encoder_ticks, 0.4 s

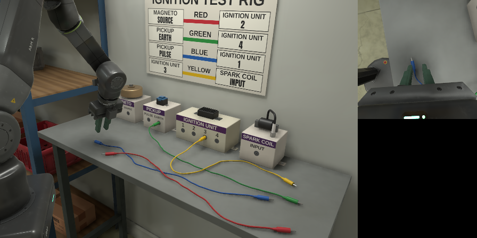R joints -52 39 98 35 40 -96, 316 371 66, -20 34 -92, 86 51 1, 24. Torso joints 469. Camera 312 -665 496, 26 89 -37, 96 -27 2
1461,2494,3158,2451,2500,955,24,469

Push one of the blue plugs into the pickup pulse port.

1450,2516,3160,2458,2518,859,24,469
